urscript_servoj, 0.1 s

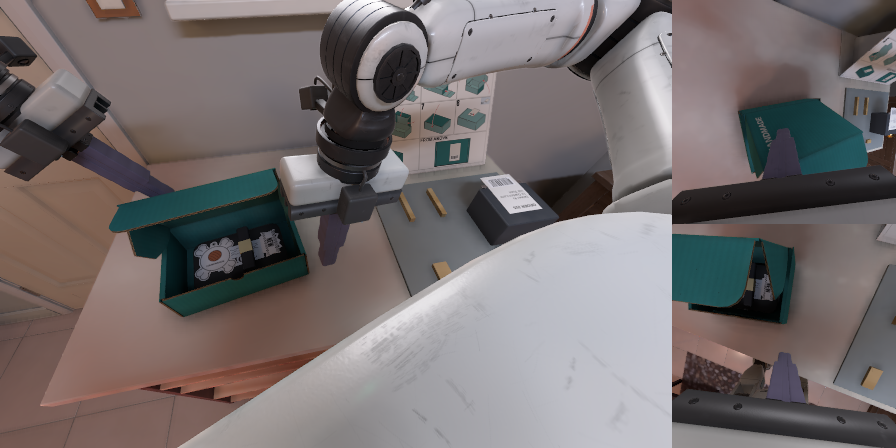R joints 108 50 -92 135 105 -81 95, 309 -129 1012, 4 15 -99, -17 -97 -16, 0. L joints 106 28 -99 76 125 -77 36, 521 52 1053, -7 -42 -90, -14 -89 43, 0. Torso joints 371. Base. Head -31 52. Camera 134 -39 1333, 53 -32 -78, -51 -86 0
servoj([1.8801, 0.8697, -1.5977, 2.3568, 1.8355, -1.4219, 1.6590]) # right
rq_move(255) # right
servoj([1.8548, 0.4847, -1.7327, 1.3261, 2.1760, -1.3416, 0.6338]) # left
rq_move(255) # left
set_torso([0.371])
set_base([0.000, 0.000, 0.0000])
set_head([-0.5394, 0.8992])

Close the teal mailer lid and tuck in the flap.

servoj([1.8669, 0.7158, -1.5889, 2.3171, 1.8234, -1.3887, 1.7670]) # right
servoj([1.8129, 0.4699, -1.6964, 1.3697, 2.1845, -1.2684, 0.6770]) # left
set_base([0.000, 0.000, -0.0002])
